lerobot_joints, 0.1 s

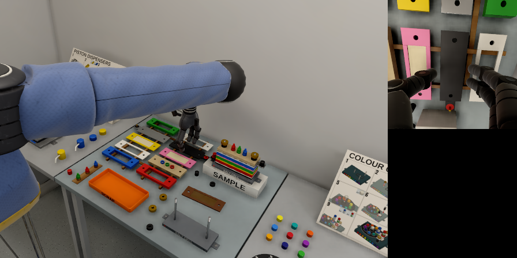R joints 82 21 -107 70 -68 -1 139, 894 -132 49, 1 0 -100, 100 1 1, 59, tips 0 -42 177, 15 40 178, -15 40 178. Torso joints 903. Base. Camera -131 -750 948, 72 41 -56, 54 -84 7
{"j1.pos": 81.7, "j2.pos": 21.5, "j3.pos": -107.3, "j4.pos": 69.6, "j5.pos": -67.6, "j6.pos": -1.1, "j7.pos": 138.9, "grip.pos": 39, "thumb_x.pos": 0.0, "thumb_y.pos": -41.8, "thumb_z.pos": 176.6, "index_x.pos": 15.2, "index_y.pos": 40.1, "index_z.pos": 178.2, "middle_x.pos": -15.2, "middle_y.pos": 40.1, "middle_z.pos": 178.2, "t1.pos": 902.7, "forward.pos": 0.0, "left.pos": 0.0, "turn_left.pos": 0.0}

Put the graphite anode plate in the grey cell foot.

{"j1.pos": 80.5, "j2.pos": 21.3, "j3.pos": -107.3, "j4.pos": 68.9, "j5.pos": -66.4, "j6.pos": -2.0, "j7.pos": 138.3, "grip.pos": 40, "thumb_x.pos": 0.0, "thumb_y.pos": -42.1, "thumb_z.pos": 176.6, "index_x.pos": 15.2, "index_y.pos": 41.0, "index_z.pos": 178.2, "middle_x.pos": -15.2, "middle_y.pos": 41.0, "middle_z.pos": 178.2, "t1.pos": 902.8, "forward.pos": 0.0, "left.pos": -0.1, "turn_left.pos": 0.0}
